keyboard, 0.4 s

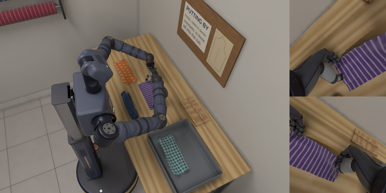R 110 1345 1033, -37 93 -4, 88 37 28, 0, tips 18 46 122, 17 59 126, 4 49 122, -12 49 122, -27 51 109. L 55 1386 1224, -43 88 -23, -83 -48 -27, 44, tips 15 -17 124, 21 -76 125, 4 -76 125, -13 -77 122, -28 -79 109. Base. Camera 1414, 1 79 61, 100 -1 0

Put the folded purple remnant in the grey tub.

L> r2
